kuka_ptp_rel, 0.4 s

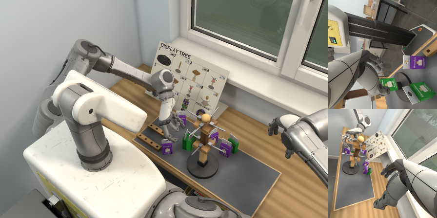R joints 51 77 -47 128 80 -56 13, 567 -242 354, 0 0 -100, 64 77 0, 82, tips 11 2 134, 26 99 135, 7 100 135, -11 43 71. L joints 67 56 -100 83 -31 64 6, 521 147 168, 14 -62 -77, 97 23 -1, 61, tips 12 -12 134, 26 -89 136, 7 -90 135, -11 -44 71. Torso joints 860. Base. Camera -140 -380 1192, 51 47 -72, 63 -77 -5

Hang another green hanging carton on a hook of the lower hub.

R: PTP_REL {A1 -0.04, A2 0.18, A3 0.08, A4 0.43, A5 -0.18, A6 0.00, A7 0.34}
L: PTP_REL {A1 -2.37, A2 -5.64, A3 0.99, A4 -13.18, A5 3.27, A6 3.34, A7 -3.20}
L: GRIP(60.8)
